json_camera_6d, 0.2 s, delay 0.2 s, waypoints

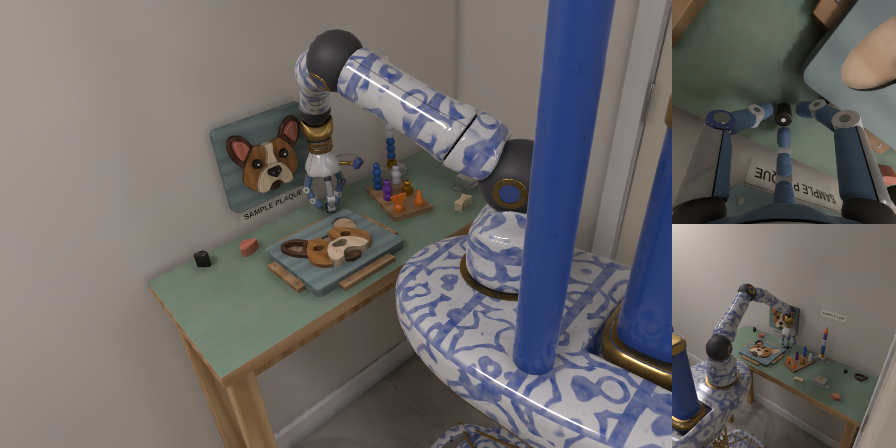R -19 -53 1229, 12 85 52, -72 43 -54, 32, tips 0 -23 147, 21 12 147, -21 12 147. Base. Camera 622, -12 -84 -52
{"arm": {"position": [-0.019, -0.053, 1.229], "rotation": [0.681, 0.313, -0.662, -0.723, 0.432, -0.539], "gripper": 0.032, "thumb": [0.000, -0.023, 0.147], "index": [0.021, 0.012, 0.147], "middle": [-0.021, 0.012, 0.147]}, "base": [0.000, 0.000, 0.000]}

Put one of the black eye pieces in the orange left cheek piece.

{"arm": {"position": [-0.019, -0.053, 1.229], "rotation": [0.681, 0.313, -0.663, -0.723, 0.432, -0.539], "gripper": 0.003, "thumb": [0.000, -0.014, 0.147], "index": [0.011, 0.006, 0.147], "middle": [-0.011, 0.006, 0.147]}, "base": [0.000, 0.000, 0.000]}
